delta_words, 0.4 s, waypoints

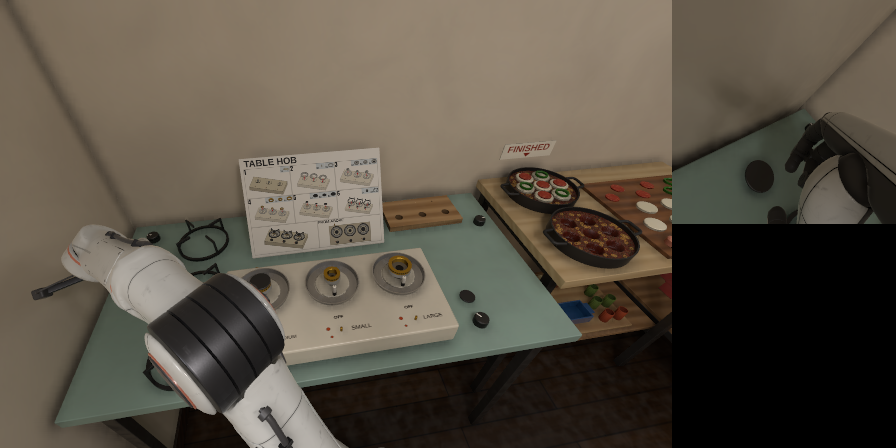R -511 680 506, -1 100 3, -54 -3 84, 31, tips 22 30 158, 23 102 160, 9 62 105, -14 57 94, -30 55 84. Base. Camera 762, 0 67 74, 100 0 0

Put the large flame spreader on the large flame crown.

R left 36 down 40 away 27 ccw 2t500500500i500500500m500499500r500500500l501500500 B500500500
